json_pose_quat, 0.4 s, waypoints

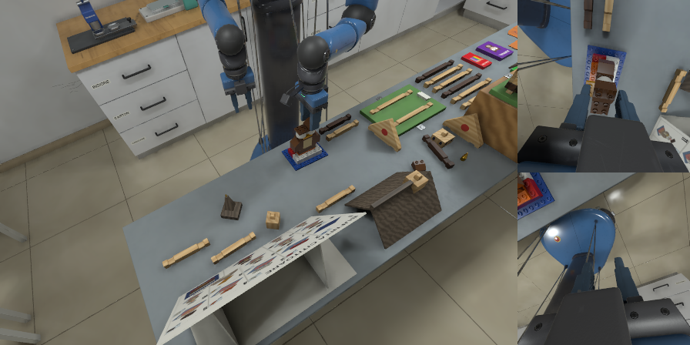R 166 -213 152, 0 0 -100, 0 -100 0, 34. L 307 -34 147, 0 1 -100, 98 20 0, 40. Base. Camera 892 -285 750, -60 7 -80, 26 96 -11
{"right": {"position": [0.166, -0.213, 0.152], "rotation": [0.000, -1.000, 0.000, -0.001], "gripper": 0.034}, "left": {"position": [0.307, -0.034, 0.147], "rotation": [0.002, -0.632, -0.775, -0.003], "gripper": 0.040}, "base": [0.000, 0.000, 0.000]}

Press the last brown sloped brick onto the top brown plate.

{"left": {"position": [0.308, -0.033, 0.167], "rotation": [0.003, -0.636, -0.772, -0.003], "gripper": 0.039}}
